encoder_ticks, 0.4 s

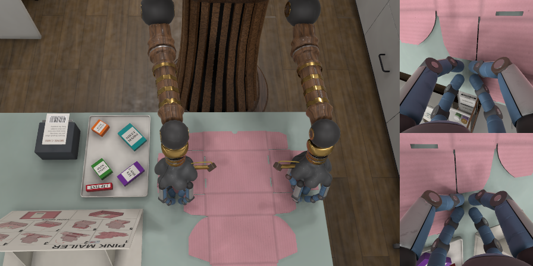R joints 12 15 -20 78 2 -69 53, 752 -199 864, 38 1 -92, 66 -70 27, 19, tips 0 -19 179, 19 0 179, 0 20 178, -20 0 179. L joints -23 14 26 79 -5 -69 42, 749 219 864, 38 1 -92, -65 -71 -27, 19, tips 0 19 179, 20 0 179, 0 -19 179, -21 1 179. Torso joints 599. Base. Camera 1035 -171 2040, -40 4 -92, 2 100 4
2179,2214,1818,2937,2071,1259,2652,19,0,-19,179,19,0,179,0,20,178,-20,0,179,1791,2212,2344,2946,1987,1260,2531,19,0,19,179,20,0,179,0,-19,179,-21,1,179,599,0,0,2048

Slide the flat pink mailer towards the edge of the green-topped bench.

2193,2110,1825,3059,2038,1227,2640,26,0,-25,181,19,0,179,0,20,178,-22,-1,180,1762,2109,2332,3065,2021,1226,2564,25,0,24,181,20,0,179,0,-19,179,-21,1,179,599,0,0,2048
